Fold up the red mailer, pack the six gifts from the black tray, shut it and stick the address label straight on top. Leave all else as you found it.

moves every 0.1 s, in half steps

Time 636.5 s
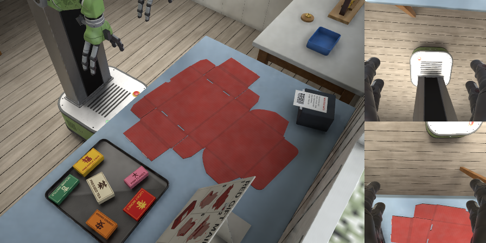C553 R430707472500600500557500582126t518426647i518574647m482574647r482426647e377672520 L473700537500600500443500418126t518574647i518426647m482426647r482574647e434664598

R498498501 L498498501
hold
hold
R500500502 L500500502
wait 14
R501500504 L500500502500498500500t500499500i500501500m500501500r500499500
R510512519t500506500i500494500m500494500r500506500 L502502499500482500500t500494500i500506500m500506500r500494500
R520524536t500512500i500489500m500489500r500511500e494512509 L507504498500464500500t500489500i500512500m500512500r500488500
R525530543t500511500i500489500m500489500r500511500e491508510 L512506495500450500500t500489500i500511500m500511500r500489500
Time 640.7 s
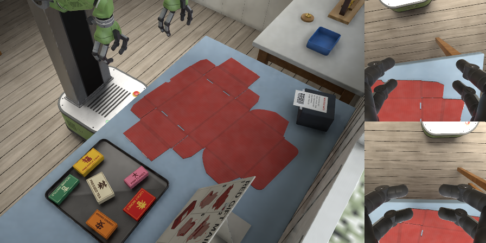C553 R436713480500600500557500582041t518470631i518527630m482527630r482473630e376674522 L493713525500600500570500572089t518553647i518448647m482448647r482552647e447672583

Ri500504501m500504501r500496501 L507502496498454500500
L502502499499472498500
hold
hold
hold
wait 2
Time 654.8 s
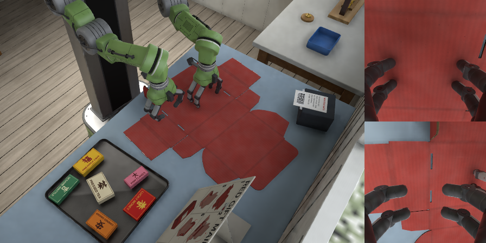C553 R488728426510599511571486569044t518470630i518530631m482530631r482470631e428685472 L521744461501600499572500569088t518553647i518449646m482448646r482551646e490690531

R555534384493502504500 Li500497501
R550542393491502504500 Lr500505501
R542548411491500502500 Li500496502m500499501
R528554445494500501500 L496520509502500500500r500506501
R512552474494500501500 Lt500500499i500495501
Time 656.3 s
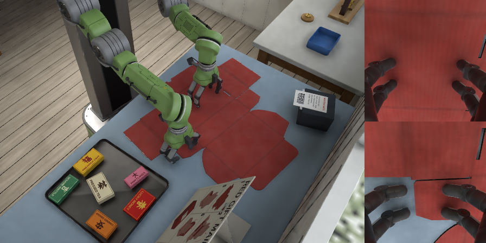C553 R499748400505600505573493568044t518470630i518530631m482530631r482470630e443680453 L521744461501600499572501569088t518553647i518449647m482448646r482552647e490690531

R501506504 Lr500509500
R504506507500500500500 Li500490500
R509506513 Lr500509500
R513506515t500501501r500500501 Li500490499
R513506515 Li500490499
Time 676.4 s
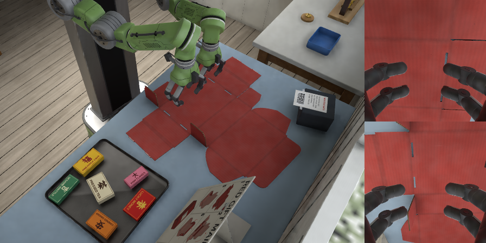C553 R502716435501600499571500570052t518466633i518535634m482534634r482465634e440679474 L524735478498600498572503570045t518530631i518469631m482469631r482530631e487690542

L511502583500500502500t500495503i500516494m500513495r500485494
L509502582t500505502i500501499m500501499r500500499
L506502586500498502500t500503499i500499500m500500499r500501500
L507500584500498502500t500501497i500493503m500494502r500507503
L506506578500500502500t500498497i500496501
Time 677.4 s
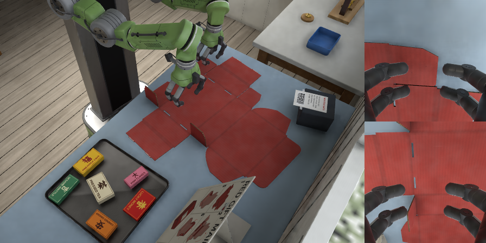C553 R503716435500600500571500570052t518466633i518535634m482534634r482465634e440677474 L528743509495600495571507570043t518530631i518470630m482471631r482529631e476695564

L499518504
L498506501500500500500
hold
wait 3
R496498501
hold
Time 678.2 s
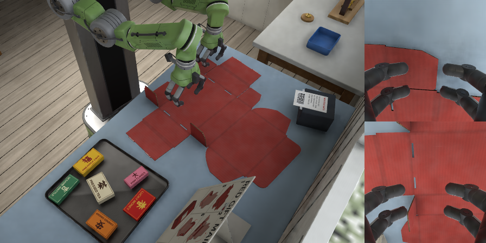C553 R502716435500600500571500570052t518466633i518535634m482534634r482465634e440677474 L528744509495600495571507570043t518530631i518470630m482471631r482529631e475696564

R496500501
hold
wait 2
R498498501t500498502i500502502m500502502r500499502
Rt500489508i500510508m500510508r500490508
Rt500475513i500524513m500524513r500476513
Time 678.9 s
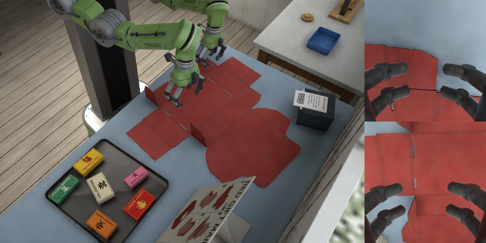C553 R502716435500600500571500570068t518458639i518542640m482542640r482458640e439677474 L528744509495600495571507570043t518530631i518470630m482471631r482529631e475696564

Rt500467510i500532510m500532510r500467510
Rt500478505i500527504m500527504r500473504
Rt500486500
hold
hold
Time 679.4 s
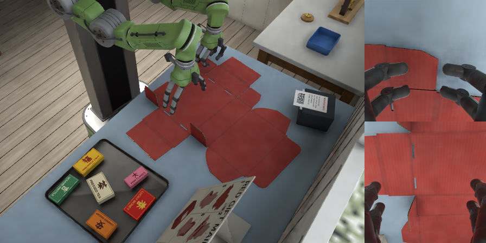C553 R502716435500600500571500570126t518427647i518574646m482574647r482426646e439677474 L528744509495600495571507570043t518530631i518470630m482471631r482529631e475696564

hold
R501510506t500510500i500494500m500494500r500506500
R505522514t500513500i500488500m500489500r500512500
R507534522i500489500m500489500r500511500
R508540525t500503501i500491502m500491502r500509502
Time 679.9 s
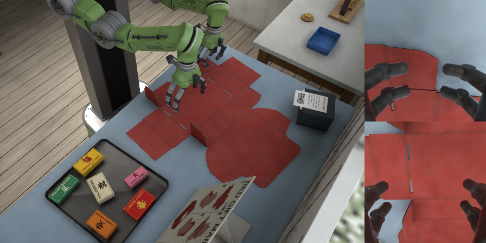C553 R503722438500600500571500570107t518439647i518562647m482562647r482438647e439679475 L528744509495600495571507570043t518530631i518470630m482471631r482529631e475696564

R509548531t500495500i500499500m500500499r500501500
R511552531t500499499i500499499m500499499r500501499
R511554531500502500500t500502499
R510554527t500509501i500488501m500487501r500512501
R507552522t500501500i500501500m500501500r500499500
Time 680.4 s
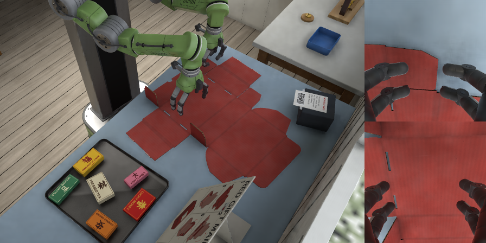C553 R507736445499600500572501570098t518442647i518555647m482555647r482445647e439686478 L528744509495600495571507570043t518530631i518470630m482471631r482529631e475696564

R502548517m500503500
R500538508
R499534504 L498500501
R500528502 L500510500
R500522502 L500520500
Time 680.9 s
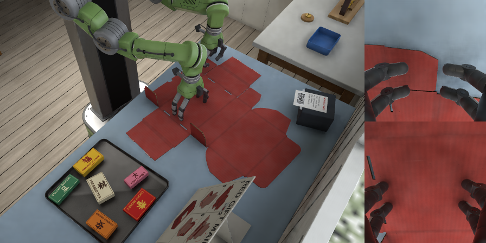C553 R507744447500600500572500570106t518439646i518561647m482561647r482439646e438690480 L528746509495600495571507570043t518530631i518470630m482471631r482529631e475696564

R498516501 L502524500
Rr500501500 L502524500
L502516499
Rr500502501
Rm500501500 L495510495i500500501r500501501
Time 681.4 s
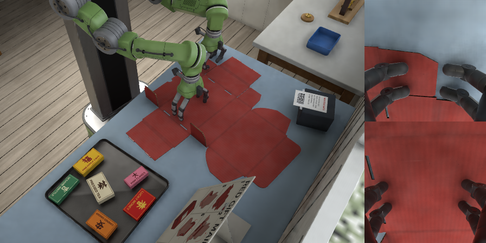C553 R508744447501600500572500570106t518439646i518560646m482560647r482438646e438690480 L528748509496600495571507570043t518529630i518470630m482471630r482529630e475697564

Rt500501500 L490510489
L487510487m500498501r500501501
Rr500503501 L485510486r500501501
Rm500502499 Lt501500501i500497501
L491508496
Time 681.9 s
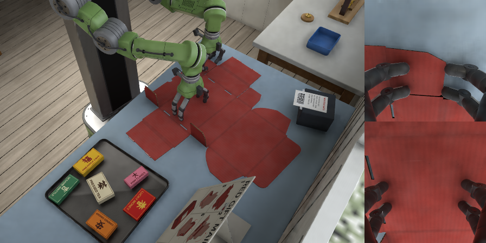C553 R508744447501600500572500570105t518439646i518560646m482561646r482438646e438690480 L527748507496600495571506570044t519532630i518471630m482471630r482531630e476697564

Rt501501501i500502500r500504501 L493502496i500497502m500498501
Rm500500501 L493496496m500498501
Rm500499501 L493490496t500496501i500498501r500498501
Rr500505501 L495486497i500500499m500501500r500497501
Rm500499500 L495482497t500494499i500501499r500496500
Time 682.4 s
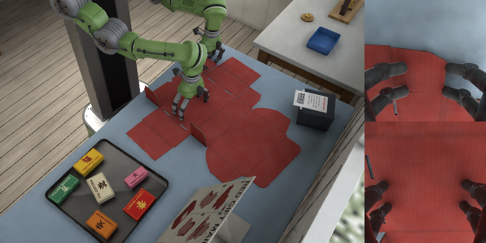C553 R508744447500600500571500570105t519439647i518560646m482562646r482438646e438690480 L526746507496600495571507570047t519533633i518469631m482470631r482532632e476697563

L493480494t499493498
Rr500505501 L490478491r500496499
Rt500501500i500501501r500506502 L488474489
Rm500498501 L489474487r500497499
L492478490t500501499r500500499
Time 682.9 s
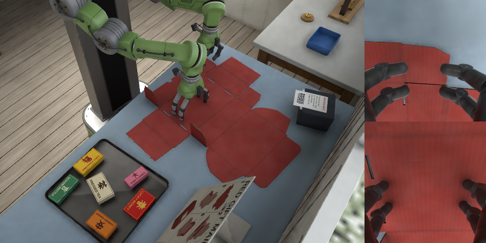C553 R508744447500600500571500570107t519440647i518562647m482561647r482439647e439690480 L524740505496600495571507570040t518527631i518470631m482470631r482528631e476695563

Rt499500500 L494482492t500503500
Rm500499500 L493484494r500502500
Ri500499500m500499500
Rr500505501 Lr500501500
L500500498
hold
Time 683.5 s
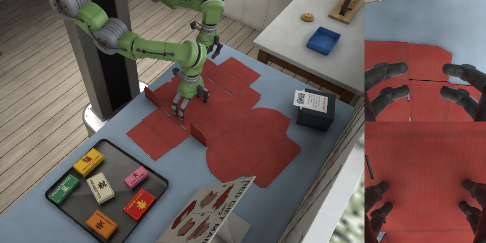C553 R508744447500600499571500570107t518439647i518562646m482561647r482439647e438690480 L523738504495600495571507570043t518530631i518470631m482470631r482530631e476694563

Rm500499500
Ri500499501
Rt501500500i500498501
L500502498
hold
L500500498
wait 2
Ri500497501 L520524521
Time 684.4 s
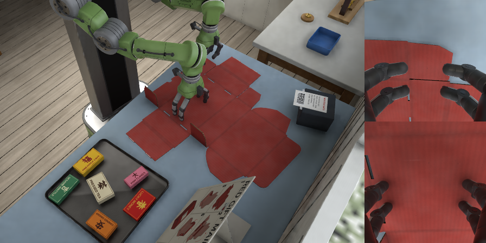C553 R508744447500600500571500570107t519439647i518562646m482561646r482439647e438690480 L523738504495600495571507570043t518530631i518470631m482470631r482530631e477694562

L536546539
Rm500499501 L529538534
Rt499500499r500506501 L513514513
Ri500497501
hold
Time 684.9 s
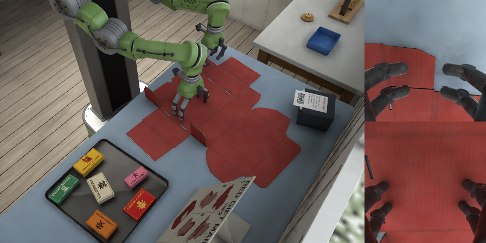C553 R508744447501600500571500570106t518439646i518561647m482560647r482439646e438690480 L528744509495600495571507570043t518530631i518470631m482470631r482530631e476696563

L498502500
Rt500500501i500496501 L498510500
Rr500507502 L499520498
L499526498
Rm500501500 L499524498
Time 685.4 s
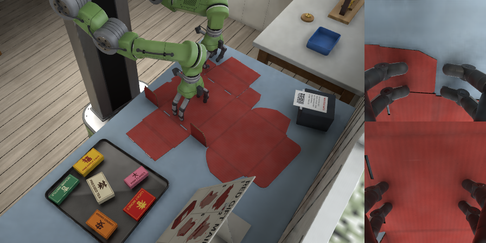C553 R508744447501600500571500570106t518439647i518561647m482560647r482439646e438690480 L528748509495600495571507570043t518530631i518470631m482470631r482530631e476697564

Rt501500500m500501500 L498516500
hold
L493512494
Ri500495501 L488510489m500499500
L485510486r500500501
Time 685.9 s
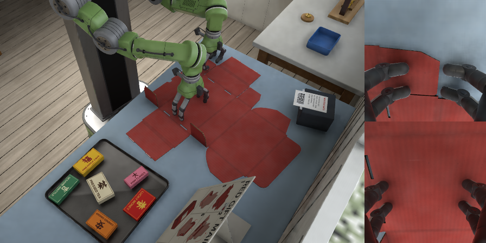C553 R508744447501600499571500570106t519439647i518561647m482560647r482439647e438690480 L527748508496600495571506570042t518530630i518471630m482472630r482530630e475697564

L483510486t501500501m500498501
Lm500498501
Ri500495500r500508501
Rm500501499 L491504496i500498502r500498502
L491496496t500497502m500498501r500497502
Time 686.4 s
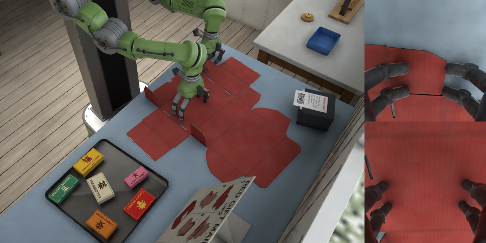C553 R508744447501600499571500570105t519439647i518560646m482560647r482438646e438690480 L526748506496600495571506570045t519533631i518471630m482470631r482532630e476697564

Rt499500500 L493492496t500496501i500498501m500499500
Rm500501500 L493488496t500495500m500501500r500495500
Rr500508502 L493484496t499494499i500500499
Rt500501500i500497502r500508502 L493480494t499494498i500501499r500495499
Ri500498502 L492478492r500495498
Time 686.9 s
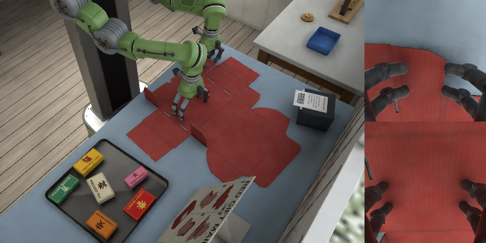C553 R508744447500600499571500570104t518439647i518559646m482561646r482439646e438690480 L525745506496600495571507570046t518532633i518470631m482470631r482532632e476696564

L490476489t500494497r500495498
L489476487
R493516502i500499501m500499500 L492478492t500501500r500501500
L494480492t500503501r500502500
L493486494
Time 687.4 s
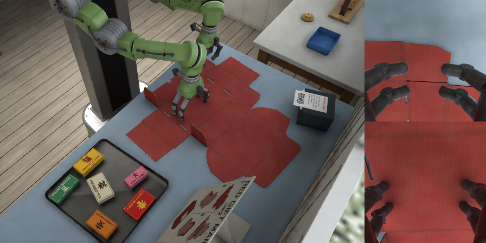C553 R508744447501600500571500570105t518440647i518560647m482561646r482440647e438690480 L523739504495600495571507570042t518528631i518470631m482470631r482528631e476695563

Ri500499501 L495492497t500502500
Lr500501500
Rr500506502
hold
Ri500500501 L503504503
L518526519500498500500
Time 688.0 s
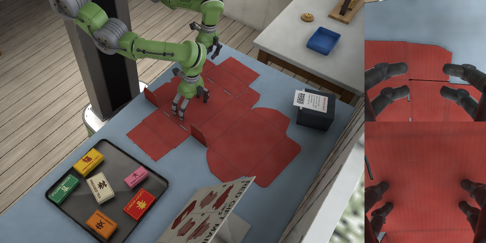C553 R508744447501600499571500570104t518440647i518560647m482561646r482440647e438690480 L523739504495600495571507570044t518530631i518470631m482470631r482530631e476695563

L530548536
Rr500505501 L526556529500498500500
Ri500501500 L510546511
L500528500
Rr500505501
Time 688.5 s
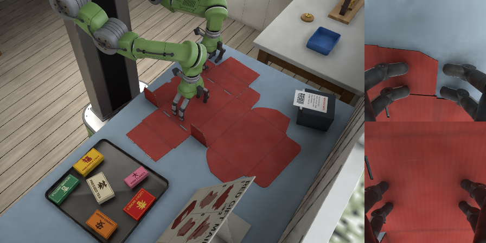C553 R508744447501600500571500570104t518440647i518560647m482561646r482440647e438690480 L527748508495600495570507571043t518530630i518470630m482471630r482529630e475697564

hold
Ri500501500r500504501
Lt500500501i500500501m500499501
Ri500502500
Rr500503501 Lr500501502
L495512497t500500502
L489512493
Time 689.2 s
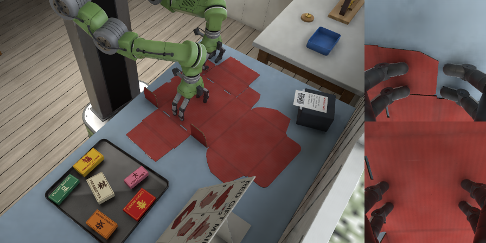C553 R508744447501600499571500570104t518440647i518560647m482561646r482440647e438690480 L527748508496600495570506571043t518530630i518471630m482471630r482530630e475698564

L486512488r500501502
L484514488i500499502m500498501
Ri500503500r500503501 L488514491i500498502
hold
L492514498
Ri500504499r500502500 Lt501498502i500496502
Lm500498501
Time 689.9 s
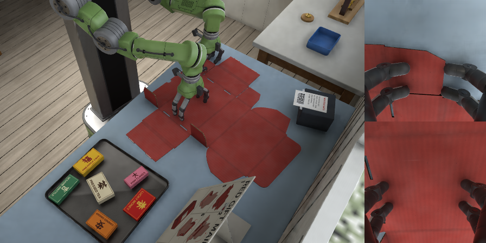C553 R508744447501600499571500570104t518440647i518560646m482561646r482440646e438690480 L526748507497600495570506571043t519531631i518472630m482470631r482531631e475698564

Li500495502
Ri500504500 Lt500497501r500499501
R495518503r500502501 Li500495502
R495520503t500499500i500505500 L490512498
L490502498
R493522502 L491490496
Ri500503500 L491482494t500496500i500497501m500501500r500498501
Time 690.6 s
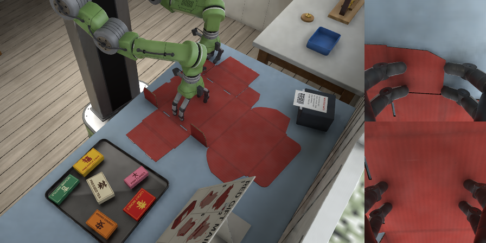C553 R508744447501600499571500570109t518438646i518564646m482561646r482439646e438690480 L525747507496600495570506571048t519531632i518467632m482469631r482531632e475697564

Rm500500501 L492474492i500501499r500498500
Ri500500501r500503502 L490472491i500503498
Rt500501501 L488472489t499494498
Ri500499501 L487474487t499494497r500497498
Rt501502500r500504501 L487476485t499493496i500501500r500496498
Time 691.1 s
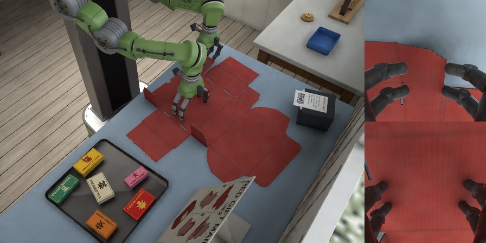C553 R508744447501600499571500570110t518438647i518563647m482560647r482438647e438690480 L524740505496600495570506571047t518533632i518470630m482470631r482532632e476696563

Rt500504500i500496501m500496501r500506501 L487482485
Rt500508501i500489502m500489502r500512502 L489488487t500492497r500495498
Rt500512501i500482502m500483501r500518502 L490494489
Rt500510501i500484502m500485501r500517502 Lt500492497
Ri500487501m500489501r500514501 Lr500496499
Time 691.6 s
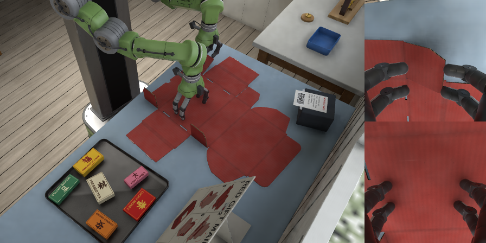C553 R508744447501600499571500570097t519445647i518558647m482552647r482443647e438690480 L523738504496600495570506571043t518530630i518470630m482470631r482530630e476694563

Rt500502501i500492501m500497501r500507501 Lt500492498m500500499
Rt500499501i500496501m500501501r500503501 Lt501500501r500499500
Rt500497500i500499501m500503501r500500501 Lt501505502r500502501
Rt500495499i500501500m500504500r500498500 L506510508500498502500t501509504i500495503m500495503r500507504
Rm500505500 L518528521497498503500t500507503
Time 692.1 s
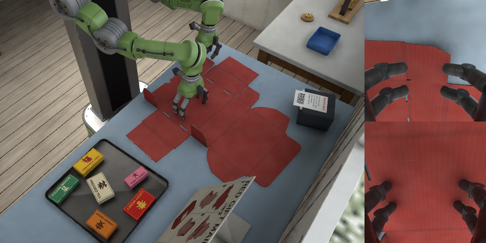C553 R508744447501600499571500570098t519443647i518557647m482553647r482445647e438690480 L523739505494600495570508571047t519531631i518468632m482468632r482531632e476695563

Rt500497500i500502500m500505500r500497500 L521542526497498503500
Rt500499500i500501499m500506499r500496500 L515544516498498501500i500499501m500499501r500502501
Rt500497500i500505500m500509499r500493500 L505534503
Ri500505500m500511499r500491500 L497518495
Ri500506500m500511499r500490500 L490504489t500501501
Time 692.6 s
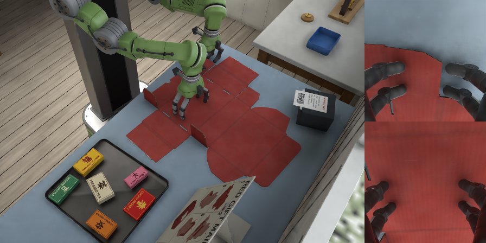C553 R508744447501600499571500570101t519439647i518556647m482562647r482444647e438690480 L525747507494600493569509572051t518533633i518466634m482466634r482534633e475698564

Ri500507499m500502499r500490499 L487502487
Ri500509499m500498500r500489499 L489500487
Rr500489499 L492498490
Ri500510499r500489499 L494492492
Ri500508499r500489498 L494482492t500497500r500497500
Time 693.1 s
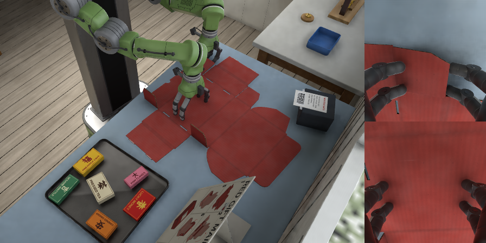C553 R508744447501600499571500570106t519439647i518561646m482562646r482437647e439690480 L523746506494600493569509572055t518537634i518466634m482466634r482537634e475698564

Rm500499500 L490468489r500496500
Rr500498499 L485458484t500496500
Rr500505501 L484462482t500495499r500495500
Rr500507501
Rt500499500m500497501r500506501
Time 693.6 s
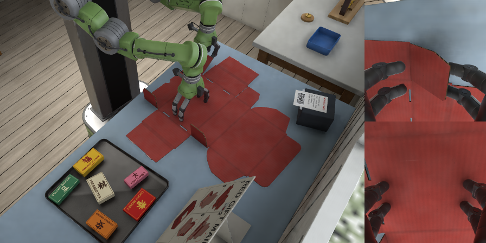C553 R508744447500600500571500570107t518440646i518563646m482563646r482437646e439690479 L520739503494600493569509572051t518533634i518466634m482466634r482533634e476695563

Ri500504500 L500500500r500500499
Ri500503500 Lr500501500
Rm500496501r500503501 L492490490t500500501
Ri500501500 L477472476t500501500r500501500
Ri500500501m500495501r500504501 L464466463
L457472455
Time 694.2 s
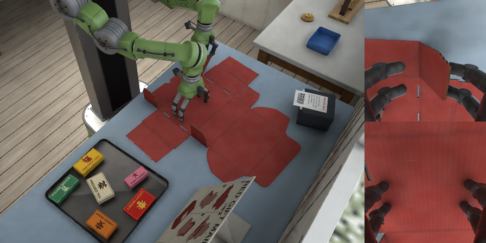C553 R508744447500600500571500570109t518440646i518564646m482562646r482437646e439690480 L517734499494600493569509572052t518534634i518466634m482466634r482534634e476694562

Ri500499500r500505501 L456486450
Ri500498500 L456496450
Rt500498500m500495501r500506501 L457508455497500505500
Rt500499501i500497501 L461516458489500510500
Rm500495502r500507502 L466524463484500515500
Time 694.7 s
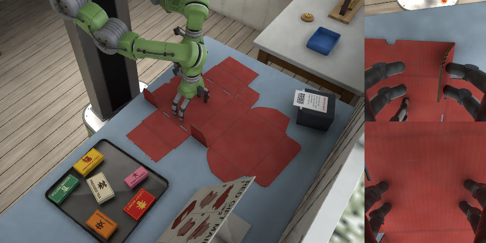C553 R508744447500600499571500570109t518439646i518564646m482561646r482438646e439690480 L506734488491599491569513572052t518534634i518466634m482466634r482534634e478696558

Rt500499501i500496501 L471530468484500515500
Ri500496501 L477534476487500511500
Ri500495500 L484534482
Rt500499500 L490530489
Ri500496501r500506501 L496520493
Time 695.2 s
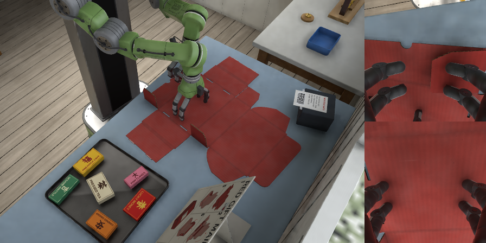C553 R508744447501600499571500570106t518439647i518561646m482561647r482439647e439690480 L500742482484597483567524570052t518534634i518466634m482466634r482535634e477700559

Ri500497501 L497512497t500501500
hold
Rt500499499r500506501 L500484500t500496498i500502499m500502499r500498499
L503454503t500492497i500511497m500511497r500489497
Rm500495501 L519424509502500499500t500486495i500522492m500522492r500478492
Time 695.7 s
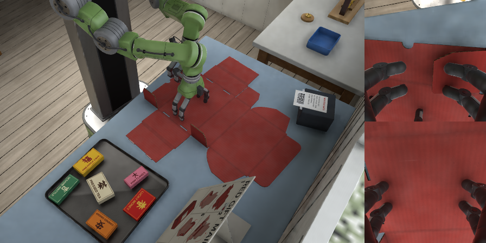C553 R508744447501600499571500570106t518439646i518561646m482561647r482439646e438690480 L500739482484597482567524570045t518530632i518469633m482469633r482531632e477700559

L539406516505500497500t500484493i500526488m500526488r500474488
L571416519505500495500t500504500i500494500m500494500r500506500
Rt500501500 L604446521507500496500
Rr500507502 L625482511507500496500
Re498506501 L632506491507500496500e559456452
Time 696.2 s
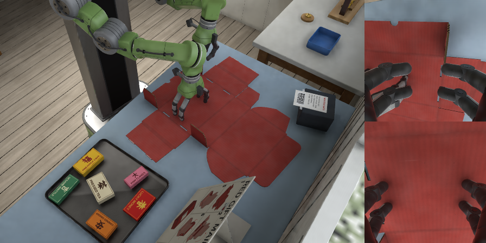C553 R508744447501600499571500570106t518439646i518561646m482561647r482439646e438690480 L520723486487598486568519571039t518529630i518473630m482473630r482527630e485690551

L633522470506500493500e569464443
L626530456506500493500
L623536451506500491500
L624536447504500491500
Ri500497502 L617540450504498491500
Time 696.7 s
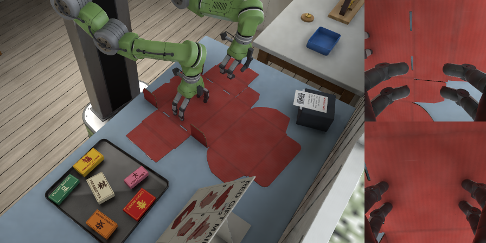C553 R508744447501600499571500570106t518439646i518561646m482561647r482439646e438691480 L552731476490599492569512571042t518530630i518471630m482471630r482529630e505683534

L603546455502498492500
L576552467502500492500
Rm500495500 L542556481502500492500
Ri500497501 L516546492
Rr500508502 L505524497
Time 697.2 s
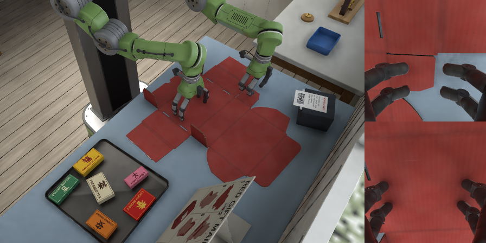C553 R508744447501600500571499570106t518439646i518561647m482558647r482439646e438691480 L568744469494600496569507572043t518530630i518471630m482471630r482529630e516678525

Rm500498500
Rm500499500
Rm500500501
Rm500501501
Rm500501500
R493522502m500502500
